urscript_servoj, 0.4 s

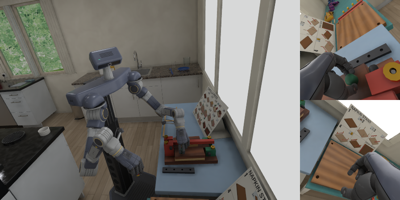R joints 73 45 -41 115 55 -105 -6, 414 -359 242, 0 0 -100, 99 17 0, 18, tips 15 24 125, 16 69 125, 7 44 74, -10 40 66, -22 39 59. L joints 20 39 -53 86 46 -75 -21, 505 4 94, 0 0 -100, -51 86 1, 23, tips 15 -31 124, 24 -69 125, 6 -71 126, -10 -40 65, -22 -39 59. Torso joints 658. Base. Camera 820 -788 887, -48 76 -43, 87 47 -13
servoj([1.2746, 0.7921, -0.7136, 2.0097, 0.9550, -1.8330, -0.1104]) # right
rq_move(208) # right
set_thumb([0.015, 0.024, 0.125]) # right
set_index([0.016, 0.069, 0.125]) # right
set_middle([0.007, 0.044, 0.074]) # right
set_ring([-0.010, 0.040, 0.066]) # right
set_little([-0.022, 0.039, 0.059]) # right
servoj([0.3545, 0.6885, -0.9335, 1.5048, 0.7987, -1.3016, -0.3647]) # left
rq_move(193) # left
set_thumb([0.015, -0.031, 0.124]) # left
set_index([0.024, -0.069, 0.125]) # left
set_middle([0.006, -0.071, 0.126]) # left
set_ring([-0.010, -0.040, 0.065]) # left
set_little([-0.022, -0.039, 0.059]) # left
set_torso([0.658])
set_base([0.000, 0.000, 0.0000])

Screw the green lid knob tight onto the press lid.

servoj([1.2743, 0.7907, -0.7151, 2.0103, 0.9530, -1.8315, -0.1106]) # right
set_thumb([0.015, 0.023, 0.125]) # right
set_little([-0.021, 0.039, 0.059]) # right
servoj([0.2046, 0.5663, -0.9352, 1.6571, 0.1305, -1.4218, 0.5691]) # left
rq_move(237) # left
set_thumb([0.015, -0.040, 0.121]) # left
set_index([0.023, -0.064, 0.124]) # left
set_middle([0.006, -0.064, 0.124]) # left
set_ring([-0.010, -0.040, 0.062]) # left
set_little([-0.021, -0.039, 0.056]) # left
set_base([0.000, 0.000, 0.0006])
